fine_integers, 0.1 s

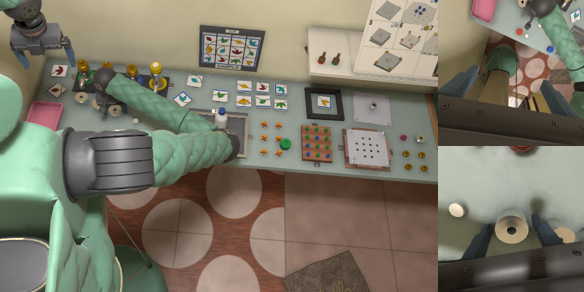R 630 -120 824, 0 0 -100, 3 100 0, 70. L 443 -37 1347, 0 0 -100, 0 -100 0, 110. Camera -303 -366 2200, 47 -10 -88, -11 -99 6
62971,-11978,82351,422,31384,-51,7007,44310,-3687,134719,-31392,-2,22,11000

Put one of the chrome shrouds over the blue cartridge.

62985,-12019,82322,421,31378,-52,4507,44324,-3681,134713,-31385,6,31,11000
